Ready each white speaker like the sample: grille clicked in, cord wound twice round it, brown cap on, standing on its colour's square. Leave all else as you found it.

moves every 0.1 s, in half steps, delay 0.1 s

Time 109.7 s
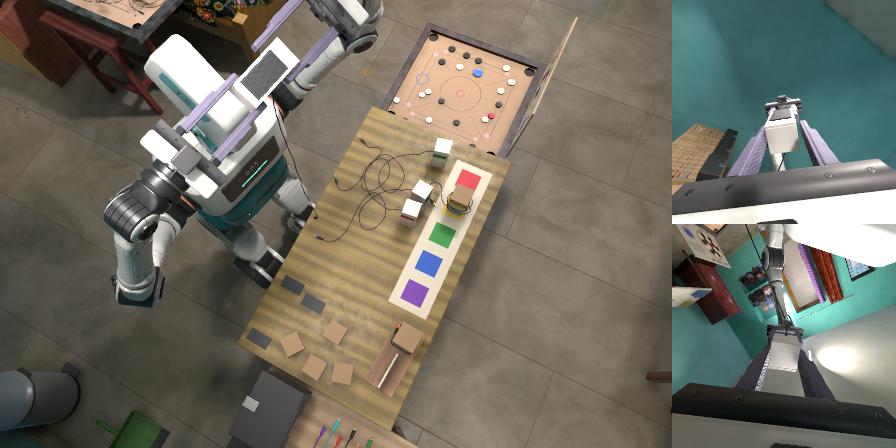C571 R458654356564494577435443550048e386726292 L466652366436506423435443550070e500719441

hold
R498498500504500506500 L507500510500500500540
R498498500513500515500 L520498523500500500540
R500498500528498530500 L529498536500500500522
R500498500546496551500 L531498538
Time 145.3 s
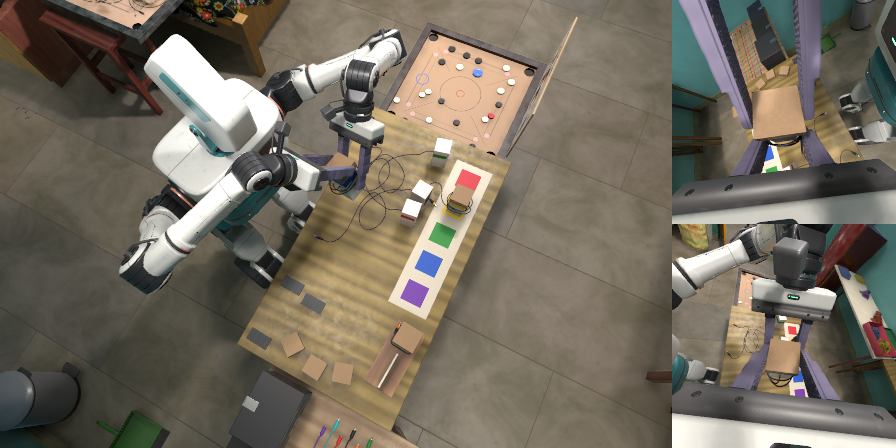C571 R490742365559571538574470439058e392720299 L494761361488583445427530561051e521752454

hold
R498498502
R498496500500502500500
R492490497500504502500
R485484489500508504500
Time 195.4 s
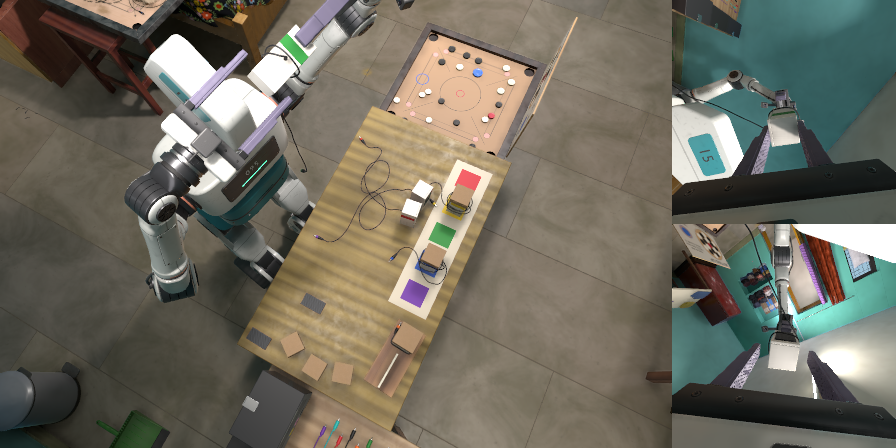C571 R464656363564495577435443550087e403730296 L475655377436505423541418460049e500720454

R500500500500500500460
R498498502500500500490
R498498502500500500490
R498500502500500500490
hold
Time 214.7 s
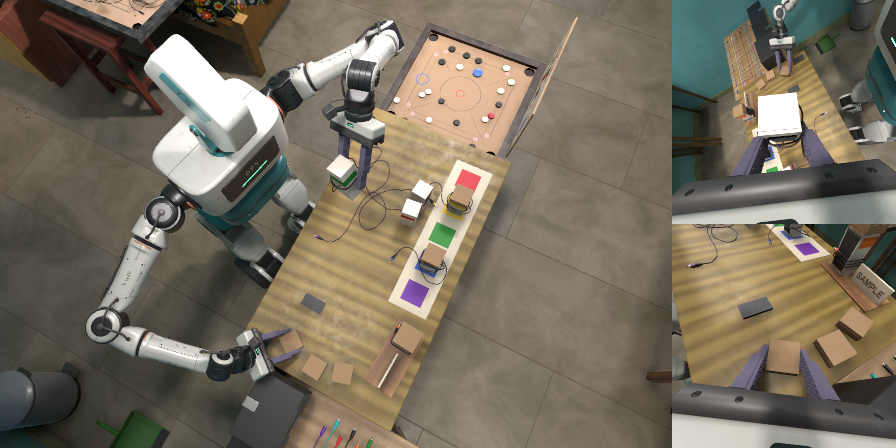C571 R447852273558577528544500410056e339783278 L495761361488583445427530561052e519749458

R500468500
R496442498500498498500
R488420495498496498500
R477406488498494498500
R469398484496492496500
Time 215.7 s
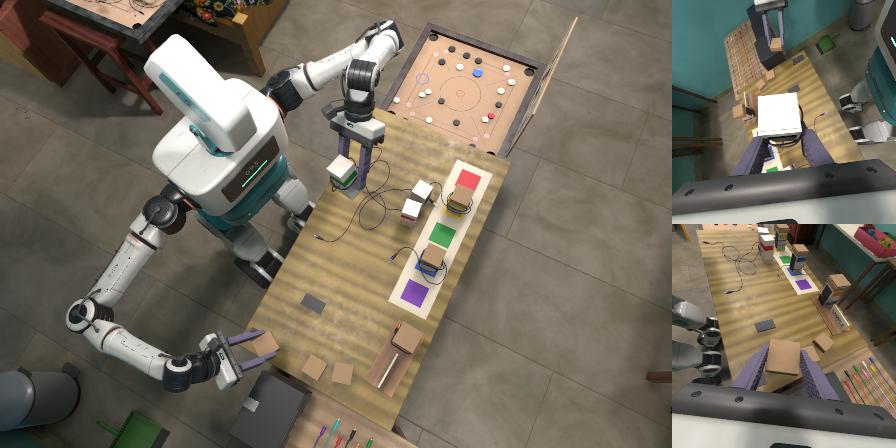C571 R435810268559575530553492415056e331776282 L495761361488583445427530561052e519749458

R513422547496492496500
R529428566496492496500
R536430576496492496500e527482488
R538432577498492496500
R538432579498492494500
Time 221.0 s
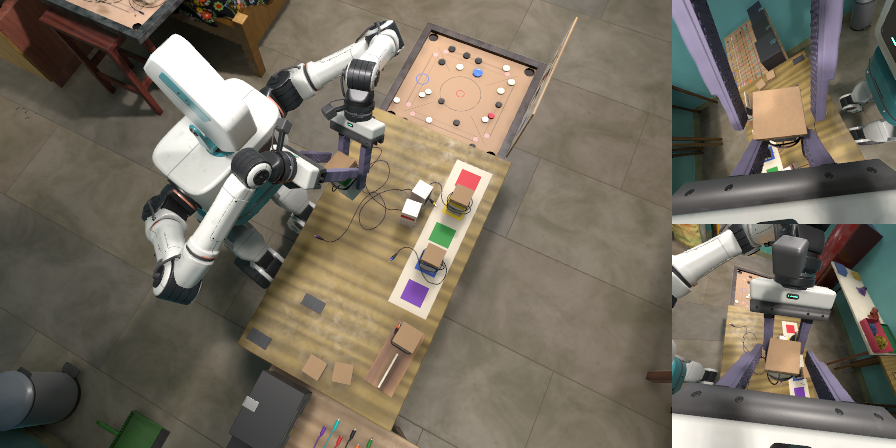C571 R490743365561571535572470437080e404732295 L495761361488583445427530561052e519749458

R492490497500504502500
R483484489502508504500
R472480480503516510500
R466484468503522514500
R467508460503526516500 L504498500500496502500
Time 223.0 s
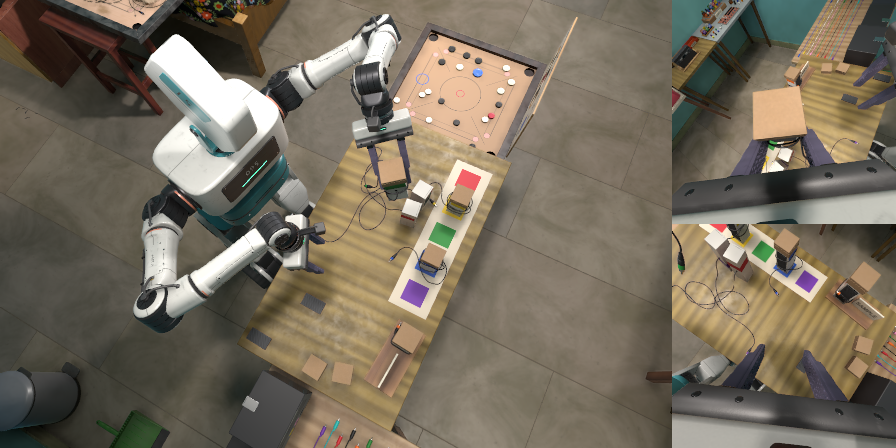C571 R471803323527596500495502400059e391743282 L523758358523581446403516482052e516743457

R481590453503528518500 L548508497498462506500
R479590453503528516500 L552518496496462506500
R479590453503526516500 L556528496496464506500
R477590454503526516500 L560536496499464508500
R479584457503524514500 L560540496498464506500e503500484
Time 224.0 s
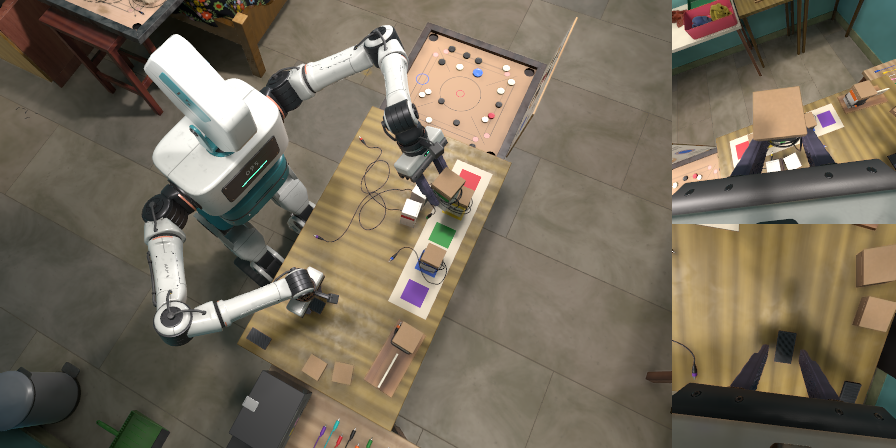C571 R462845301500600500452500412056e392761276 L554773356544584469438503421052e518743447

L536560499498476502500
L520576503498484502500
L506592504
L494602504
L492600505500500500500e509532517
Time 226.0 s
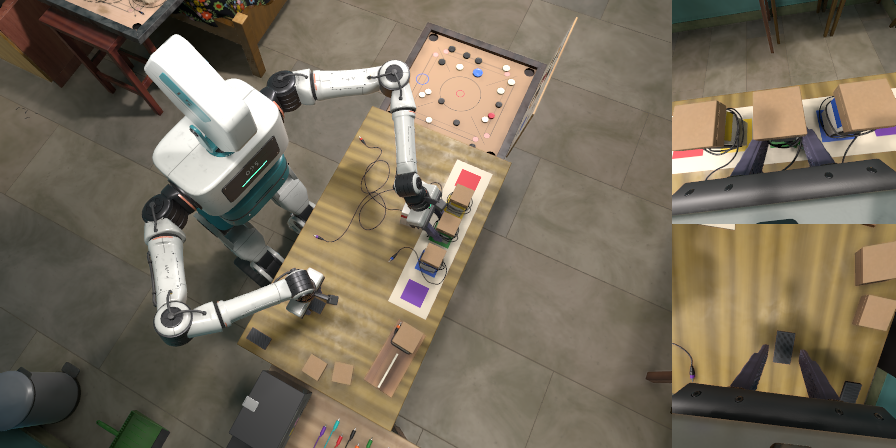C571 R461846301500600500452500412056e392761276 L564847355546586477455500411052e525771444

L500498500
hold
hold
hold
hold
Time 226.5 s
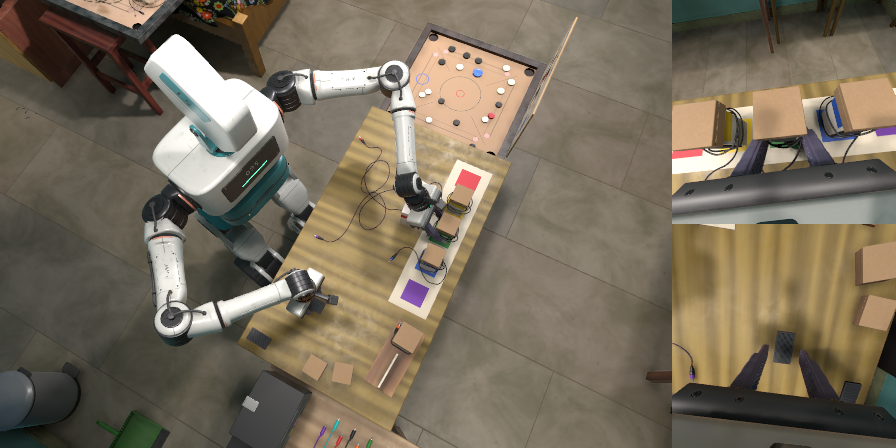C571 R461846301500600500452500412056e392761276 L564847355546586477455500411052e525771444

hold
L498496500
hold
hold
hold
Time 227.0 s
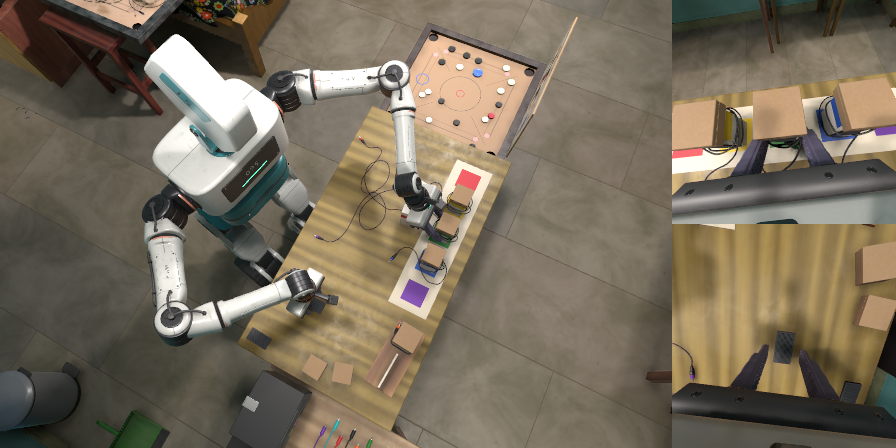C571 R461846301500600500452500412056e392761276 L564847355546586477455500411052e525771444

hold
L502500500
L502504500
L500508500
L500508500
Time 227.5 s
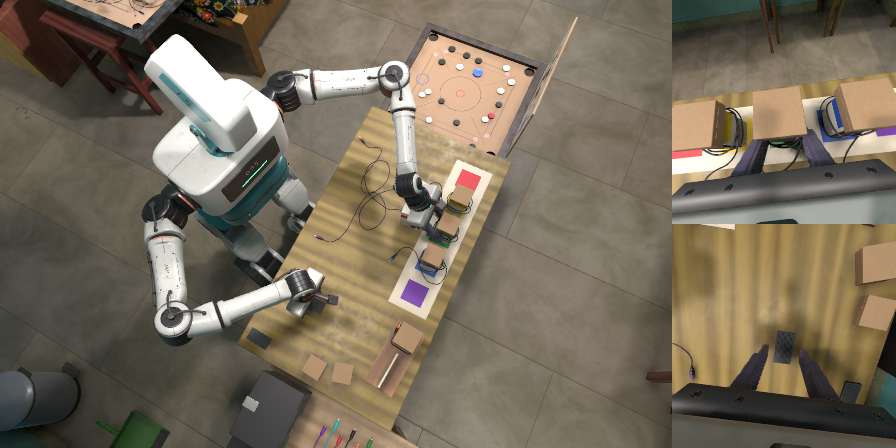C571 R461846301500600500452500412056e392761276 L564848355546586477455500411052e525771444

L500508502
L500508502
L500508502
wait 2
L502500500
L508492497
L523488488
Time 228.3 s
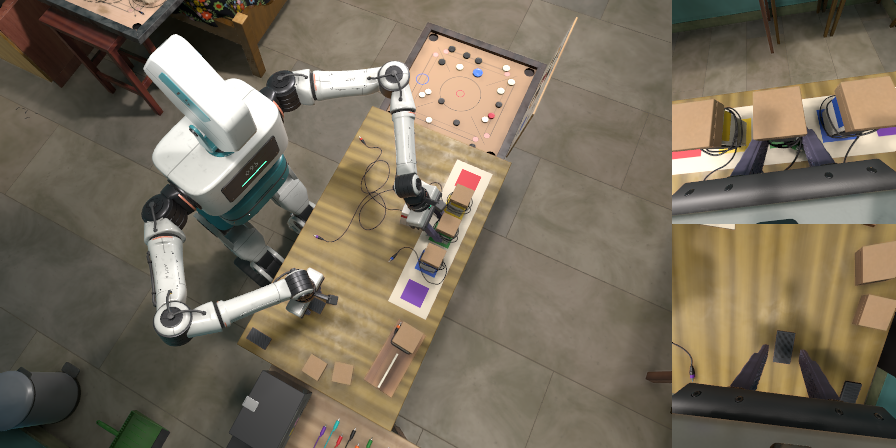C571 R461846301500600500452500412056e392761276 L564848355546586477455500411052e525772443

L535488479
L531500482
L521510488
L504508498
L486502507e500494506
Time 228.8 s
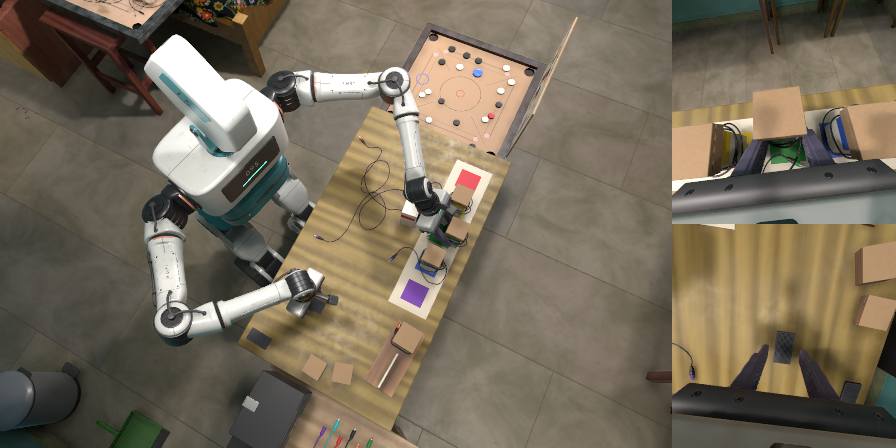C571 R461846301500600500452500412056e392761276 L571848352546586477455500411052e525773439

L473498514e499488518
Re502496502 L469498516
L473500516
L483498511
L490498507
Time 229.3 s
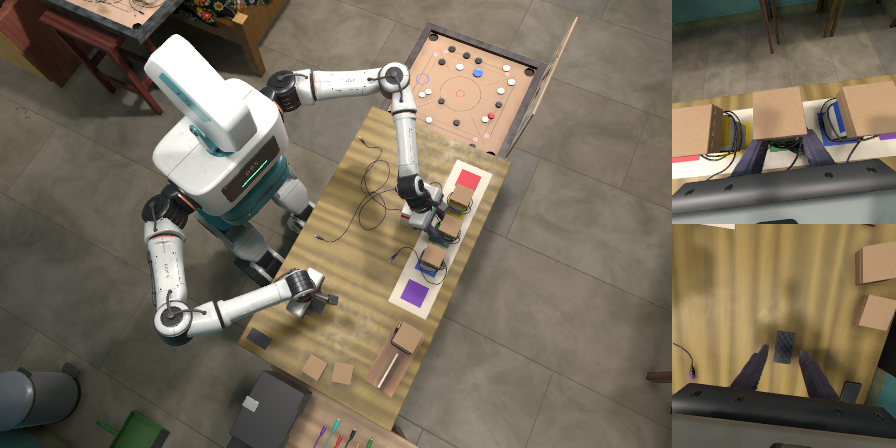C571 R461845301500600500452500412056e393760276 L565849355546585477455500411052e525771443

L496498500
hold
hold
hold
L500500500
L500502500
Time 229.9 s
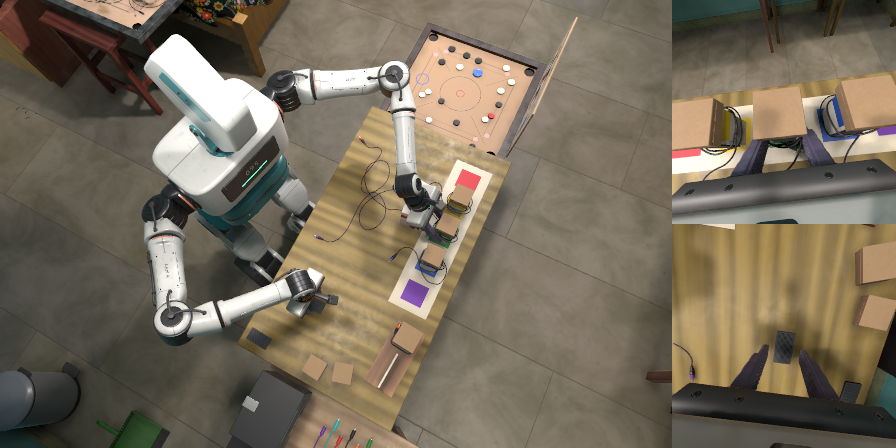C571 R461846301500600500452500412056e393760276 L564849356546586477455500411052e525771443

L500504500
L500504500
hold
hold
L500504500500500500529
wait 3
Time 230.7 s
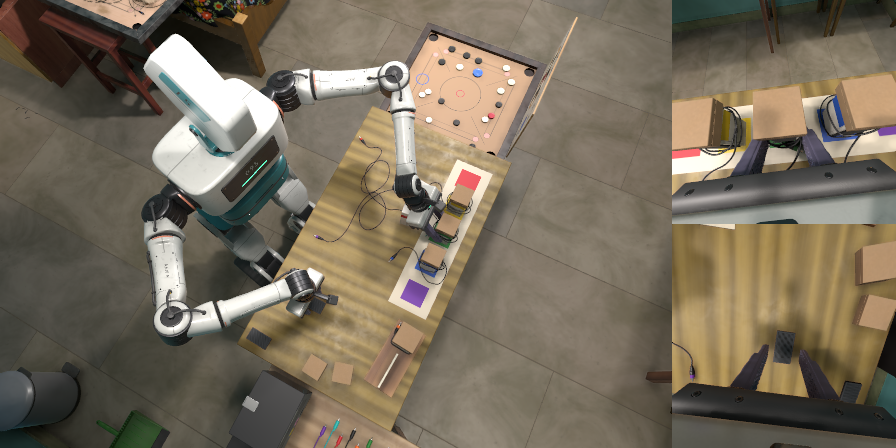C571 R461846301500600500452500412056e393760276 L564849355546585477455500411052e525771443

hold
hold
L498496502
L494490502
L488476507
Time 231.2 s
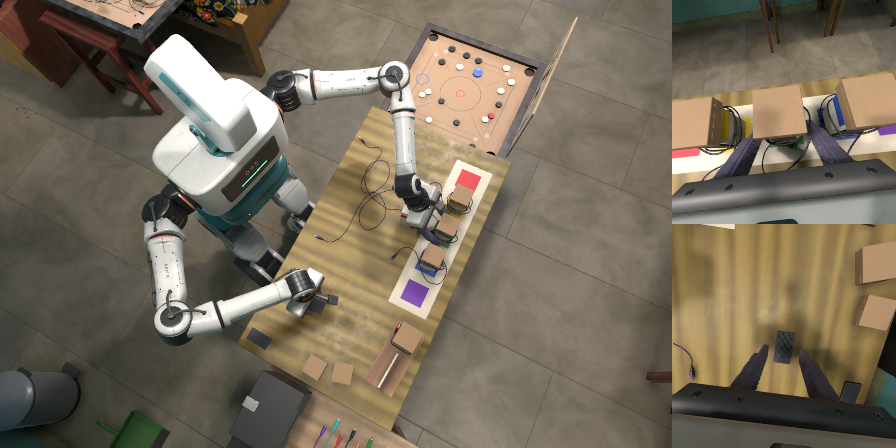C571 R461846301500600500452500412056e393760276 L563848356546586477455500411081e525771444

L479462512
L471446514
L465434519
L457424521
L454416523
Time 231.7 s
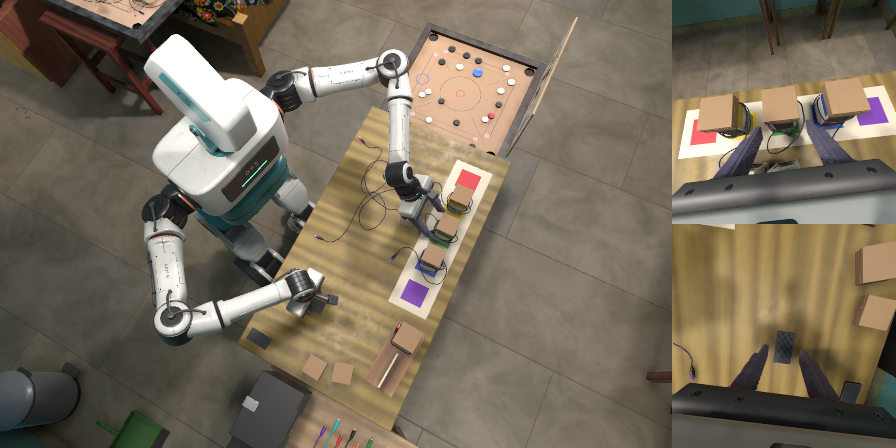C571 R461846301500600500452500412056e393760276 L556835360547585477455500411081e525767449

L456424523502498506490
L462444523507498514500e493470509
L469468518510496521500e496476494
L475492516512496529500e499486484
L479508514516496533500
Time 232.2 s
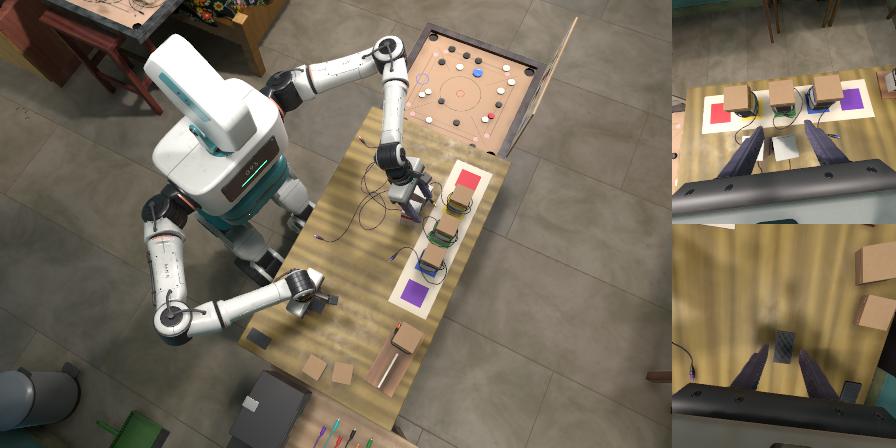C571 R461845301500600500452500412056e393760276 L545820365537591482457499410071e523759453

L481512513516494533500
L481512513516494533500
L483512515514496533500
L485508511512496527500
L488506507509496517500
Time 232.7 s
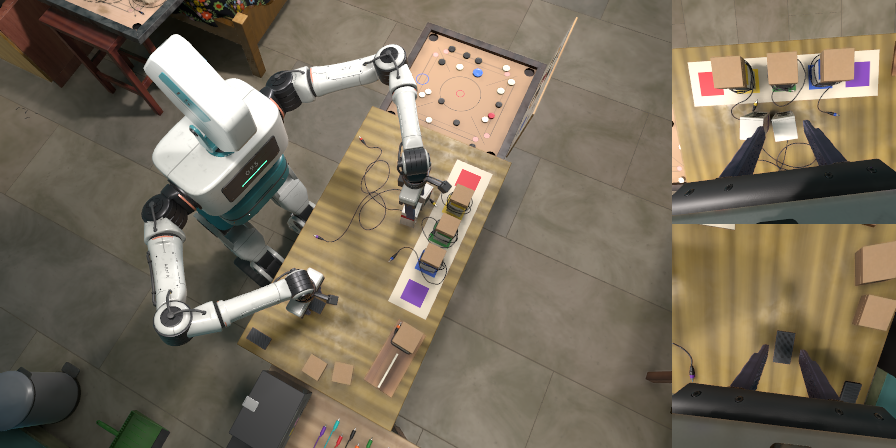C571 R461846301500600500452500412056e393760276 L540823369507600497461499408071e523759446

L494502504505498510500
L498502502
hold
L500500500
hold
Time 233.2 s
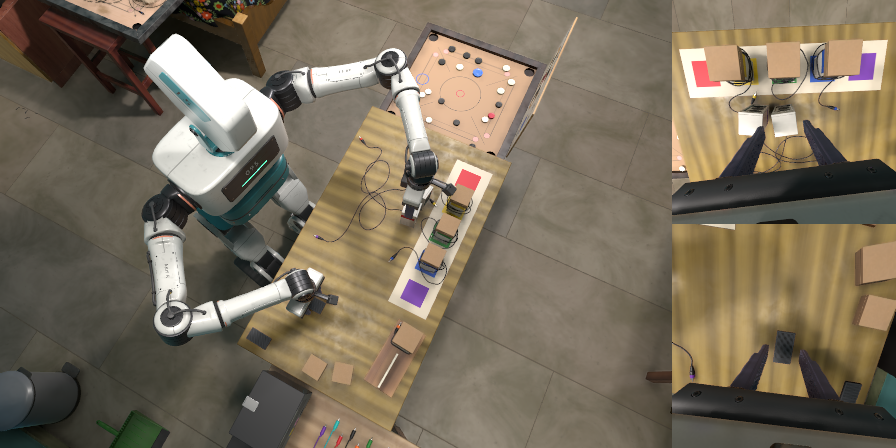C571 R461845301500600500452500412056e393760276 L539823370500600500463500407071e524760443

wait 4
L502502500
hold
hold
hold
R500506500 L498502500500500500488
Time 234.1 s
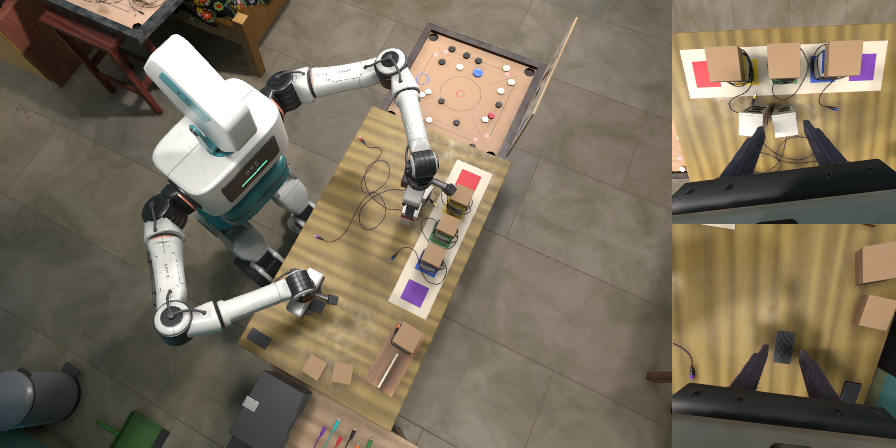C571 R461846301500600500452500412056e393760276 L539823370500600500463500407071e524760443

R502514500 L498504500
R502524500 L500506500
R500530500 L500508500
R500530500 L498510500
R500526500 L498510500
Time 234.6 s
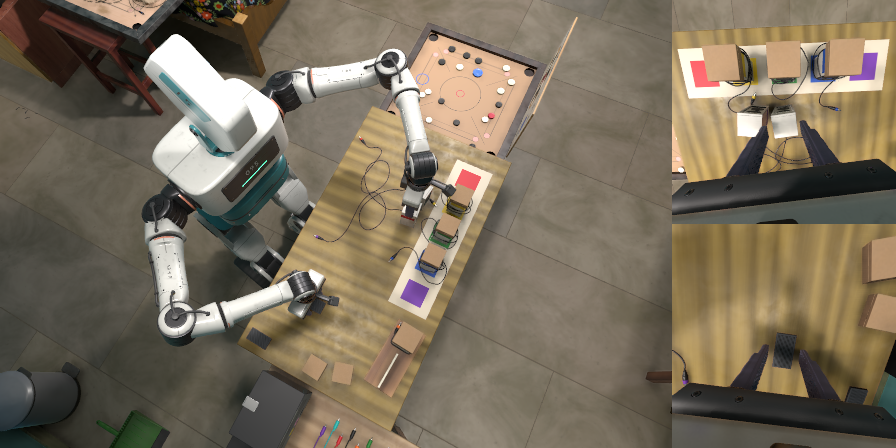C571 R462851301500600500452500412056e394763276 L539825370500600500463500407059e524760444

R500518500 L498510500
R500508500 L498510500
L498508500
R500500500 L500510500
L500514500
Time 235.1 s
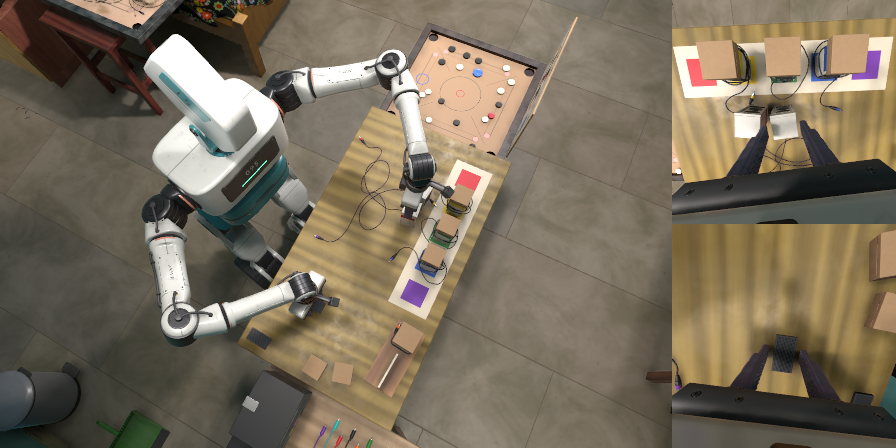C571 R462854301500600500452500412056e394765276 L538827370500600500463500407059e524761444

L500518500
L498524498
L498528498
L500532496
L500534496
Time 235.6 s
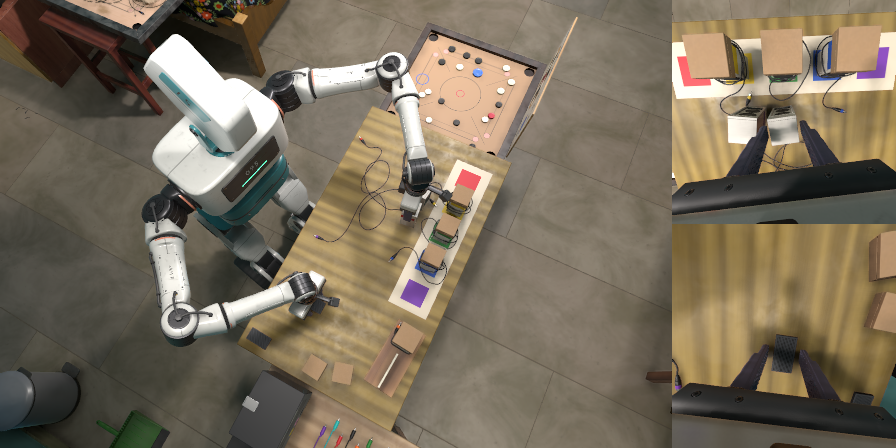C571 R462854301500600500452500412056e394765276 L538834370500600500463500407059e525764444

L498534498
L500534500
L500542500
L500546500
L500540500
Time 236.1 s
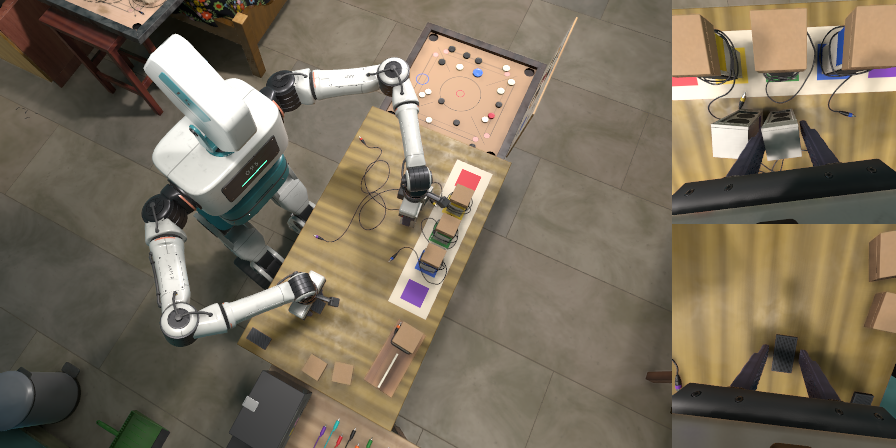C571 R462854301500600500452500412056e394765276 L538844369500600500463500407059e525768443

L500528500e500502498
L500516500e500498498
hold
hold
R500502500500500502460 L500500500500500500460
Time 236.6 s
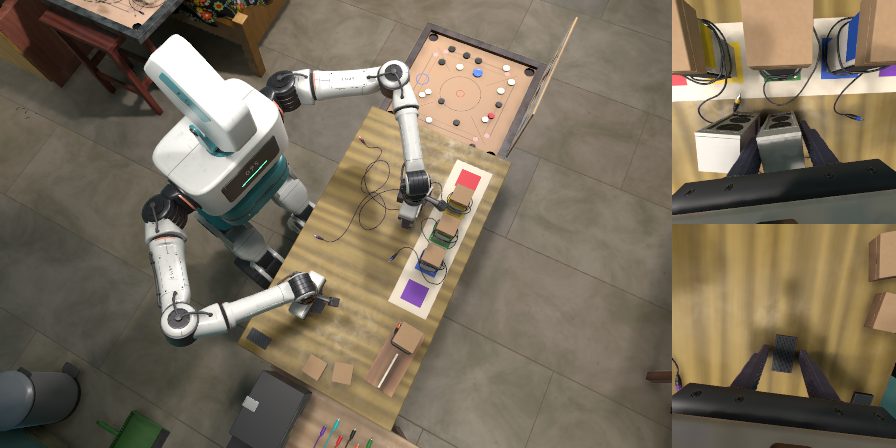C571 R462854301500600500452500412056e394765276 L538850369500600500463500407059e525770442

R500500500500500502460 L500500500500500500460
R500500500500500500460 L500500500500500500460
R500500500500500500460 L500500500500500500460
R500500500500500500462 L500500500500500500490
L500500500500500500490
L500500500500500500490
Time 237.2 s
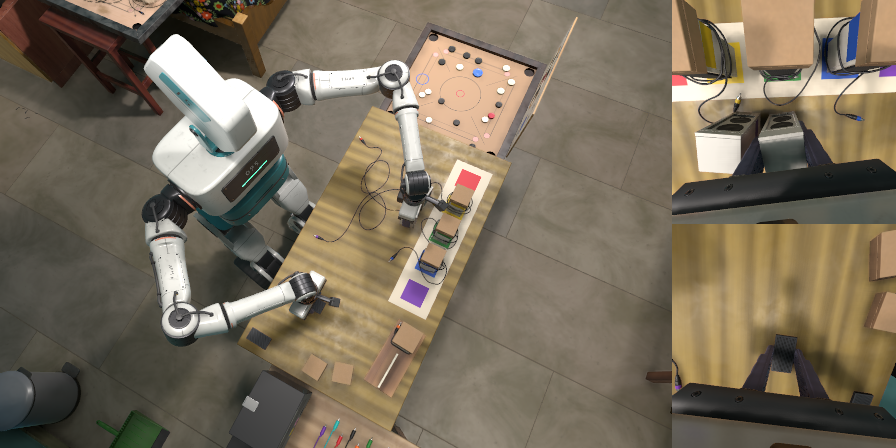C571 R462854301500600500452500412037e395765276 L538850369500600500463500407049e525770442

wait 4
R500486500 L500486500
R502470502500498498500 L500468500
R503444508502494496500 L500440498
R505422516502488494500 L500416500
R510408525503478488500 L498402502
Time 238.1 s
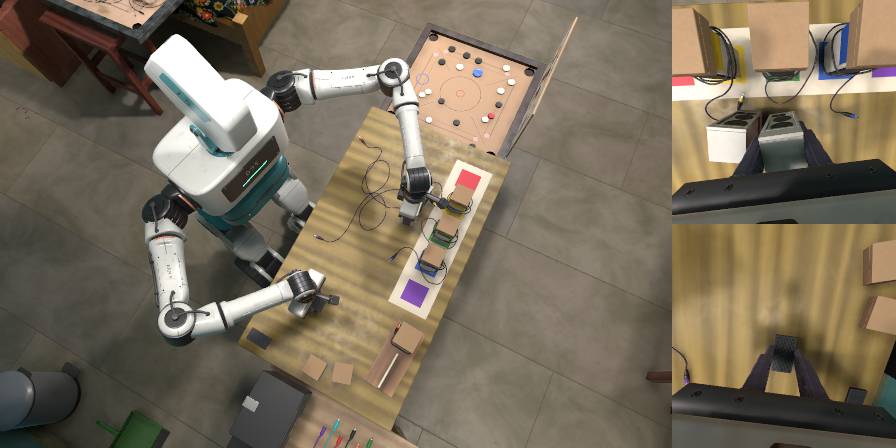C571 R462848302501600500454501411037e393762276 L538843369500600500463500407049e525767443

R512404533503472484500e474460504 L494402502498504500500
R515402537503468482500 L486420505494512498500
R515402539505468482500 L479440510492518499500
R515408539505468484500 L471460512488526497500
R515412537505470484500 L463472513484530497500
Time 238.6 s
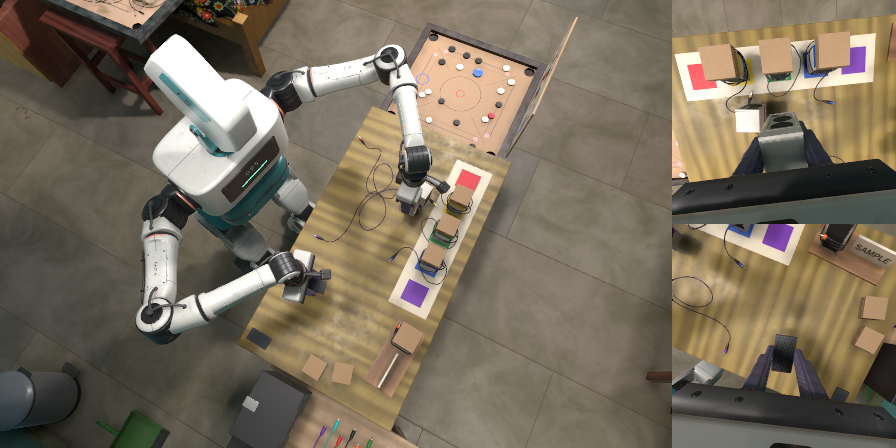C571 R466821311516599505479508403037e386753277 L535820370501600495455496411049e523759447

R515420537503472484500 L461476513482532497500
R513428535503474486500 L463472511482534497500
R512432533503476486500e496480506 L466466502482534495500
R512432533503478486500e499480508 L470462498484532495500
R511434535503476486500e503484508 L469458494484532497500
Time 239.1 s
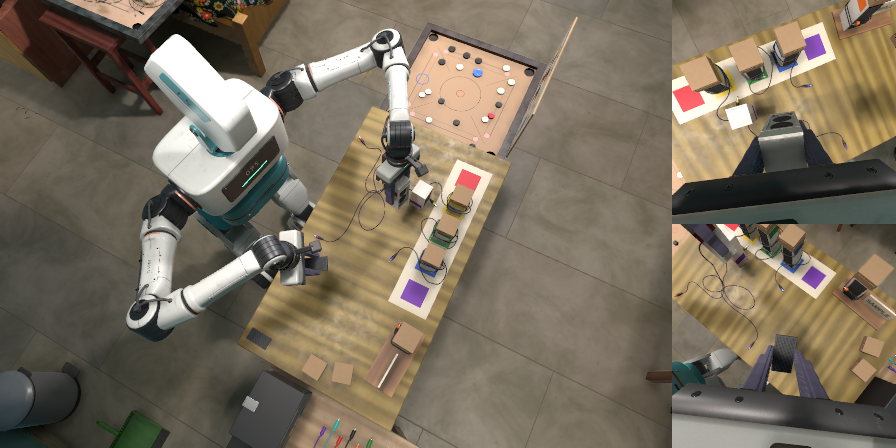C571 R469799321528595514507512401037e384747278 L525812373502598478430485430049e521761461

R513434535503476486500 L471454490482532497500
R512432533503476486500 L473452488482532497500
R510434533503476488500 L471452488484534497500
R511434535503476488500 L471452490482534495500e493494515
R511432535503476486500 L471452490482532495500e493494515
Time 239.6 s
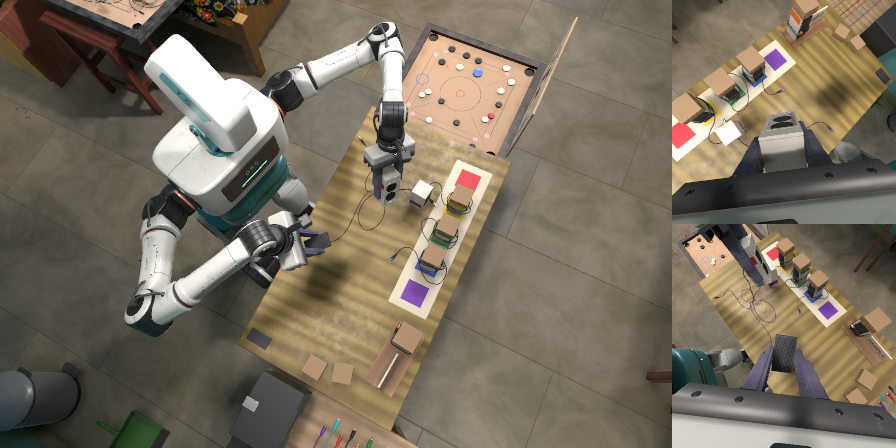C571 R472780330536590523531512406037e386744280 L517800370496593463411479459049e520761467

R511432535503476486500 L471452490482532497500e495498512
R511434535503476486500 L471452490482532497500
R510434533505476486500 L471454492482532495500
R511432535503476486500 L471452492482534495500
R513432537503476486500 L469452490484534495500
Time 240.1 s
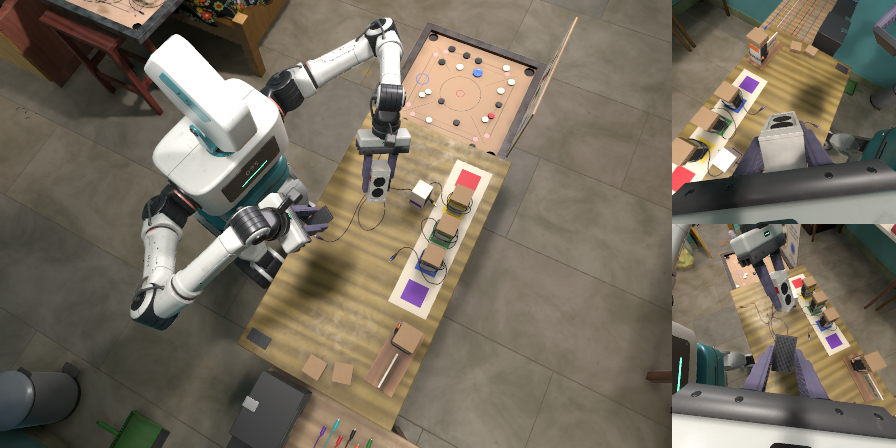C571 R475762340541584535553509416037e390740283 L509787368486585450403479492049e518760470

R519436543503476486500 L469452490484532497500
R530446552503476486500 L469452492482532497500
R541456561503478486500e544482531 L471452492482532495500
R547472561503482488500e542486531 L471452492482532495500
R542488551503486490500 L469452494482534497500
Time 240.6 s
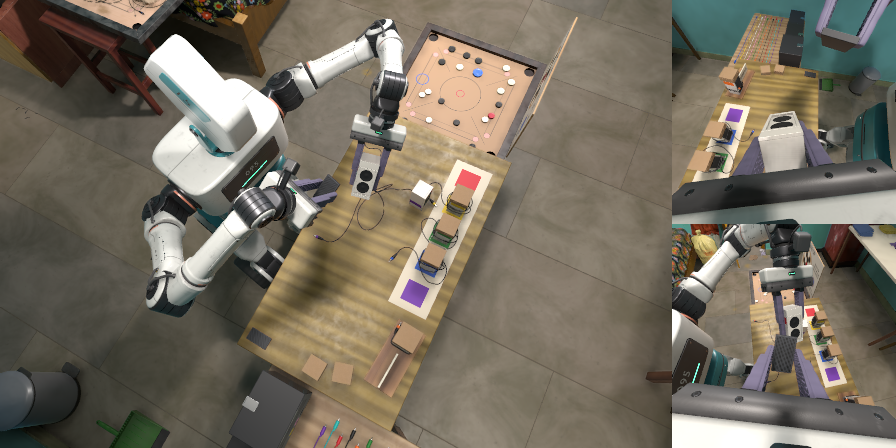C571 R482746353542578547572503431037e400735290 L501774365472577443405485526049e519760469

R529500534502492494500 L469452494482534497500
R513506517 L469454492482532495500
R504506506 L469456494484530495500
L474460496486526497500
L482470497490518499500
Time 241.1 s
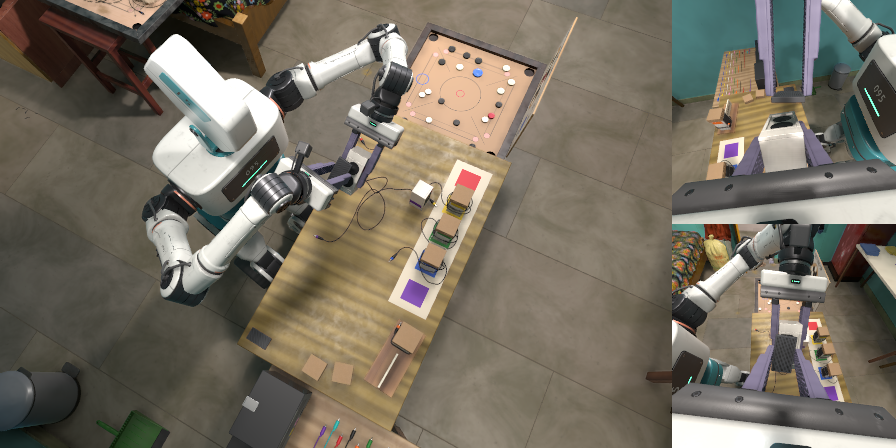C571 R489745361542575550576500436037e406735294 L493761364457569442417495556049e520759464

R500500500 L490482499494512498500
L496492498
hold
hold
hold
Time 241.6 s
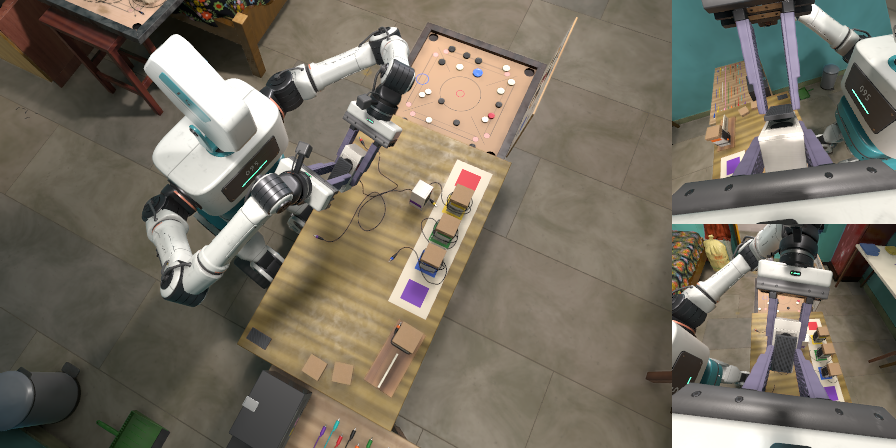C571 R489745361542575550576500435037e406735294 L490757363452566443423500564049e521758461

hold
hold
hold
hold
R504500506508498493500
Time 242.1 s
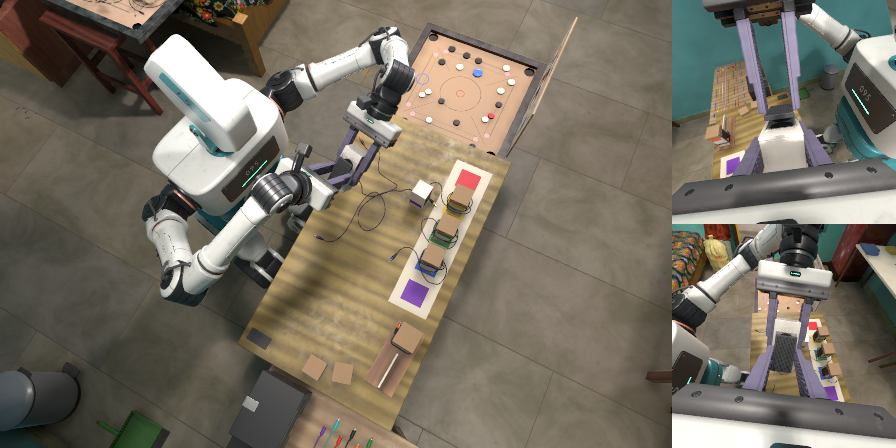C571 R489745361542576550576500435037e406735294 L490757363452566443423500564049e521758461

R507502510513498489500
R507504508509498491500
R504506506
R500508502 L500498502
R498508498
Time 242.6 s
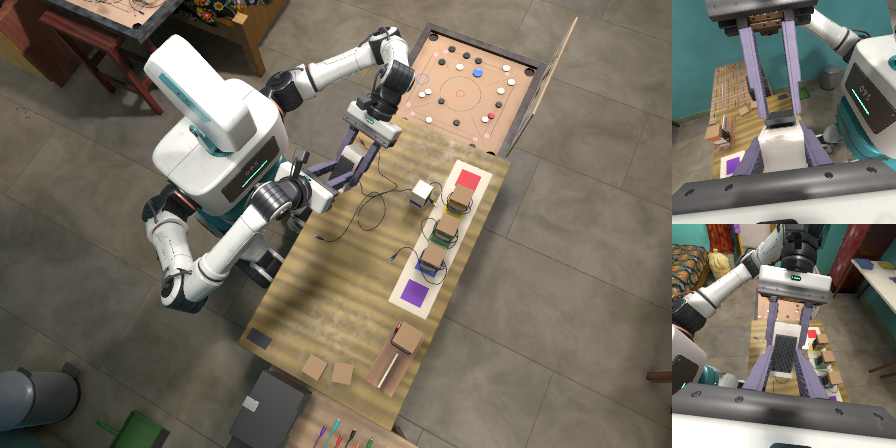C571 R490746363546570555577500437037e406739291 L490757363452566443423500564049e521758461

R498506498494500506500
R500506500487500511500
R504508506
R506510506
R507516508
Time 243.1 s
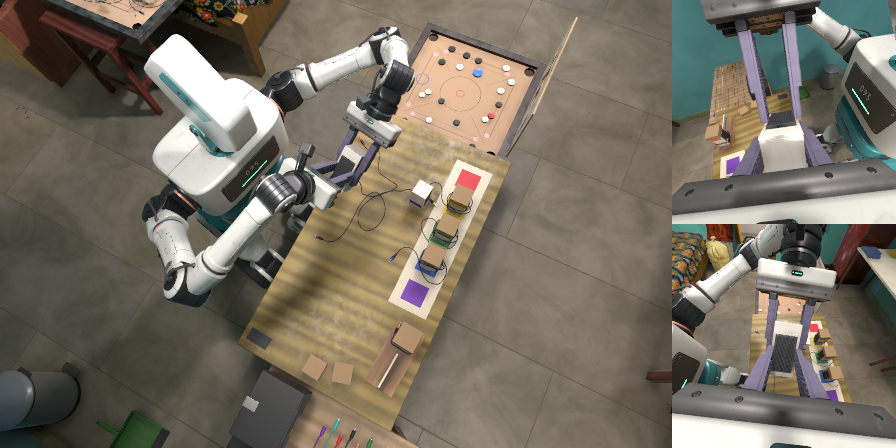C571 R490747364542575551577500436037e408736294 L490757363452567443423500564049e521758461

R511522513
R516528521
R518532525
R516534523498500502500
R516534525
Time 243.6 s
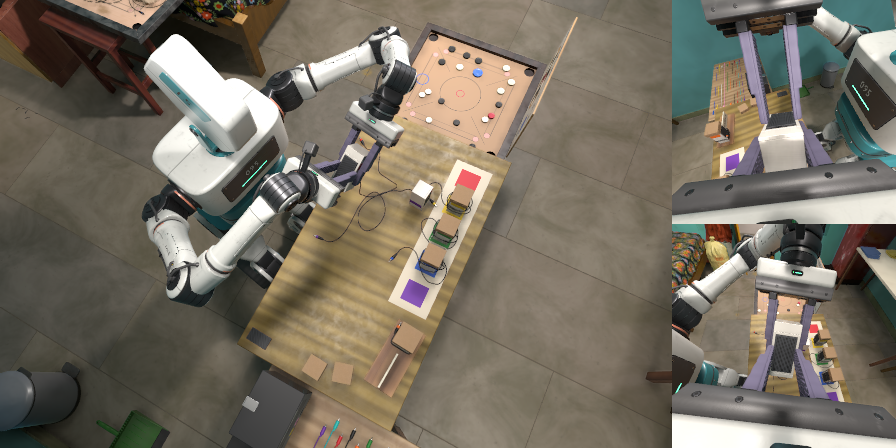C571 R492749365543574551577500436037e409737294 L492759364452568444423499564049e521759462

hold
hold
R512530521
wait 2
R509524517
R503514510
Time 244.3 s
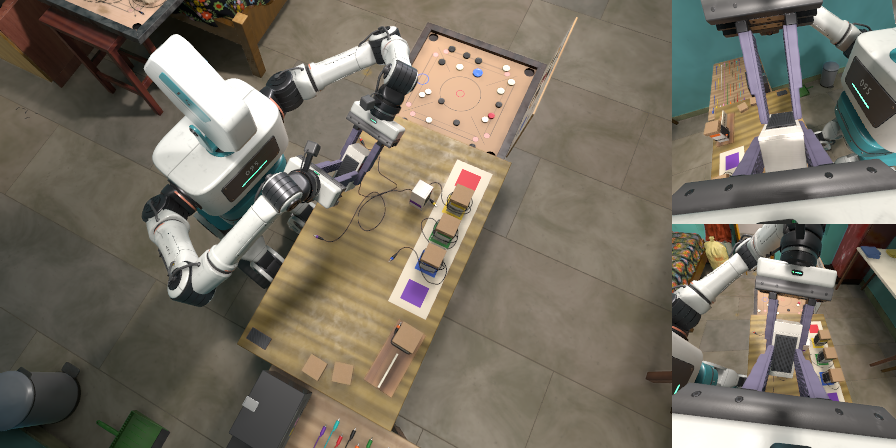C571 R493750365543574551577500436037e409737294 L492760365452568444423499564049e521759463

R496500500
R489488493
R487484489
R489484489
R491488491
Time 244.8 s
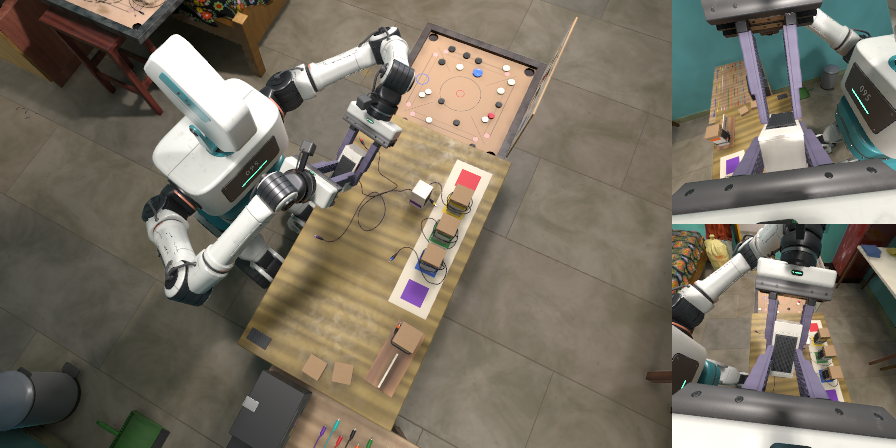C571 R490747363542575551577500436037e408736294 L490757363452566443423499564049e521758461

R495490492
hold
hold
R500498498
R502504502502500500540
R502504502500500500540
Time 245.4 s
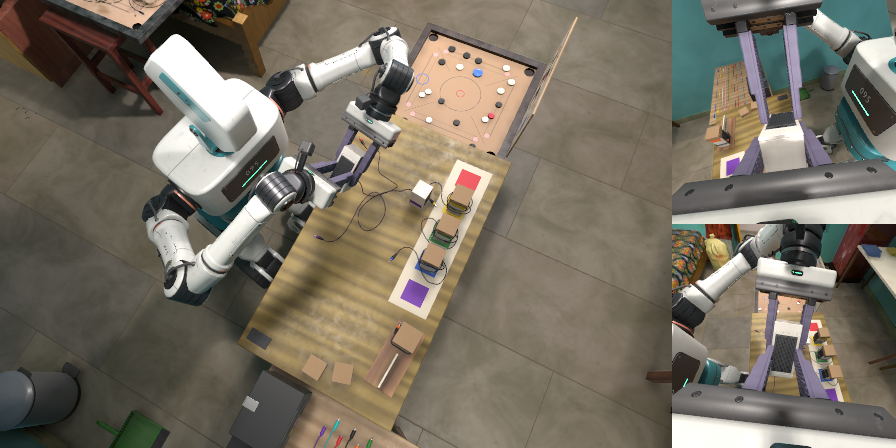C571 R490747363542575550577499436037e408736295 L490756363452566443423499564049e521758461

R500502500500500500540 L502500502498502500500
R500500500500500500540
hold
hold
hold
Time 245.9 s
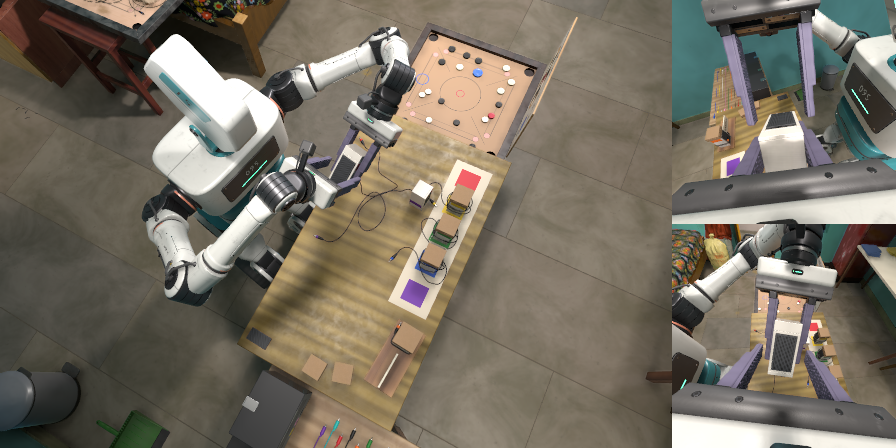C571 R490747363542575550577499436078e408736294 L490757363451566443424500565049e521758461

hold
R498500500
R491494491502500498500
R482488479504498494500
R467478458505496488500
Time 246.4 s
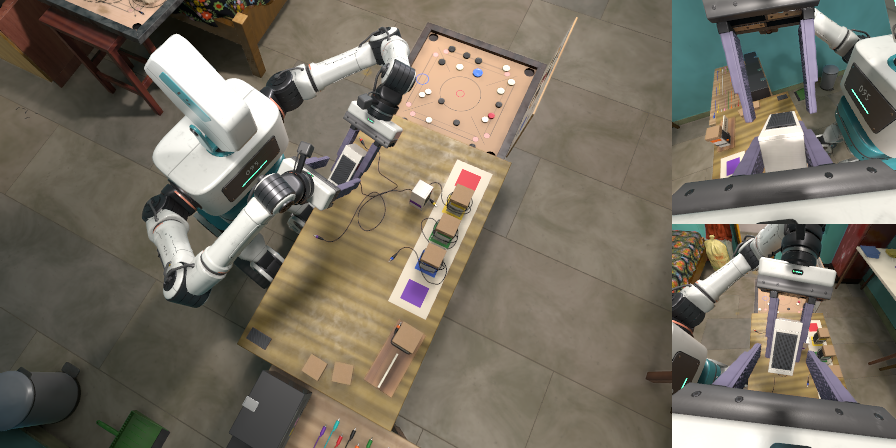C571 R489746362543574551577499436084e407736294 L490757363451566443424500565049e521758461

R452468441505496484500 L498498500
R443460434507496481500 L500488500498498504500e496494506
R439452436509494479500e425528457 L502472502497498508500
R442442448510492473500 L504450502491496517500
R445432462510492471500 L504428502488496525500
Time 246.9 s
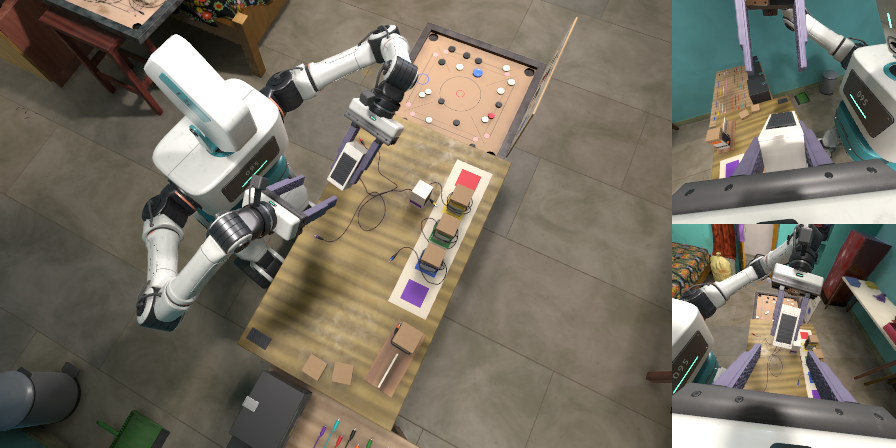C571 R475736346553562558579489439084e391743282 L490753363449562441423498564049e520758462

R448426474510492469500 L508414503486496529500
R449420482512492467500 L508406503484494533500
R449420482513492465500 L508402501485494535500
R449418484513490465500 L510402501484494533500
R451416484512490467500 L510404501484494533500e498492500
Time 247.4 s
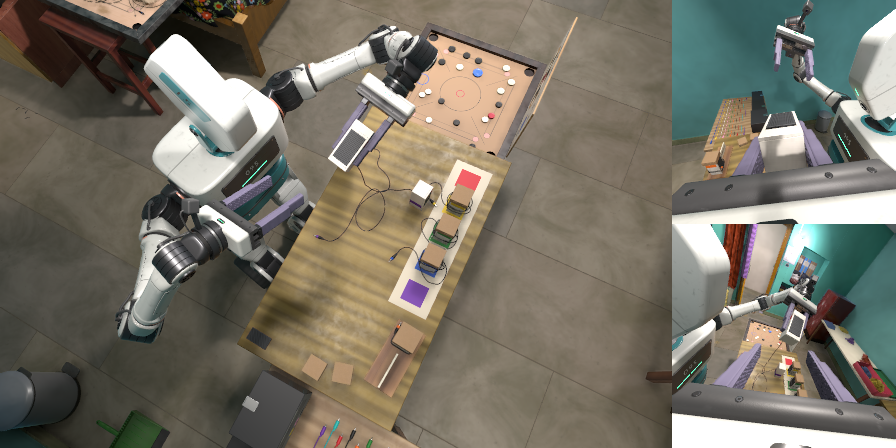C571 R461715339564536568577470443084e377750276 L493728364437536431423483561049e521757461

R457412485512492469500 L510402503484494533500
R467404490510494473500 L510402505484492533500
R482396495508494477500e515472511 L510404503484492531500
R492390501507494481500e528454520 L512410503488492525500
R498388502507496483500e534444528 L508416501491490517500
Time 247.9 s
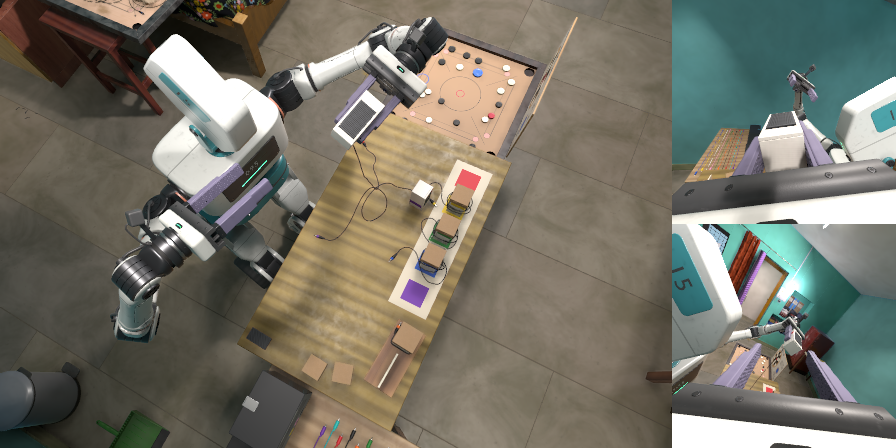C571 R452688336566512574571456445084e375749276 L495702365436507424426468560049e520756461

R500392502507498483500 L504422500495484508500
R500402500505498486500 L504428498496482504500
R500426500503498490500 L504430498498482502500
R500454500501500492500 L504432496500482500500
R500478500495500486500 L504432496500482500500
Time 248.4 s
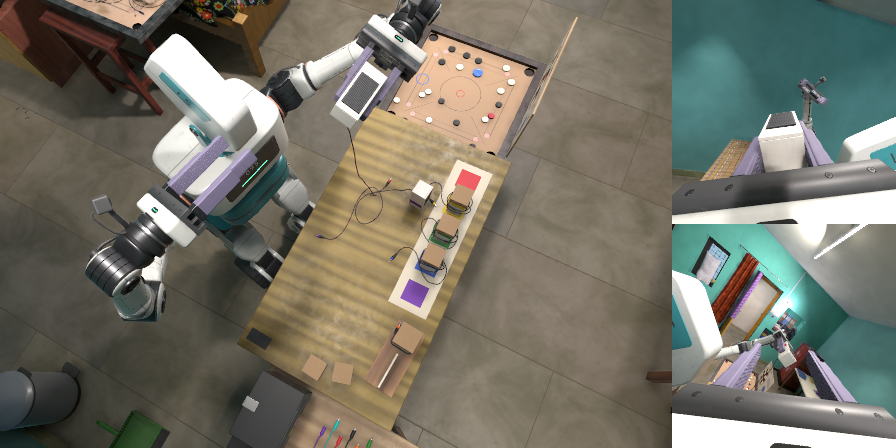C571 R452663337564502577567450445084e384734285 L497681364447500415420466549049e518746458

R498492498482500475500 L502432498498482500500
R500500500465500456500 L504432498498482500500
R500500502449500438500 L504432498500482500500
R500500500438500426500 L504432498500482500500
R500500498432500421500 L504432498498482500500
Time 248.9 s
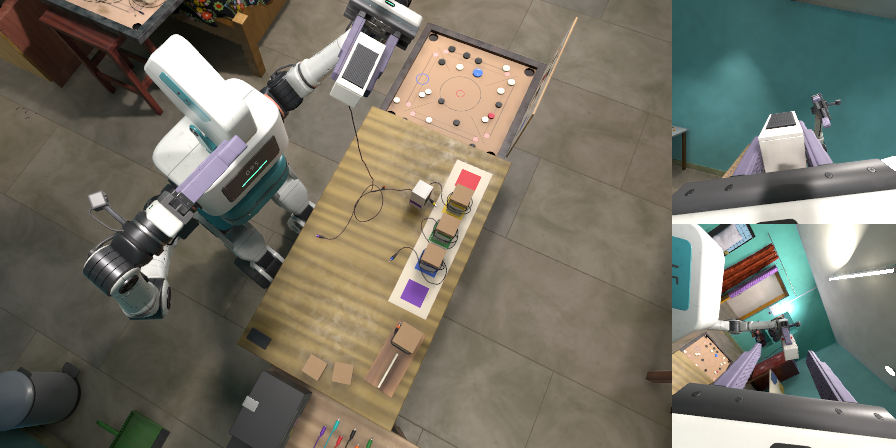C571 R451661337564500577539414467084e387734286 L498662364462501407413466535049e511732454

R500500500432500419500 L504436498498484500500
R502502500434500425500 L504442500498486500500
R500500500447500440500 L502460500500488500500
R500500500465500458500 L500476500500492500500
R500500502482500477500 L502488500
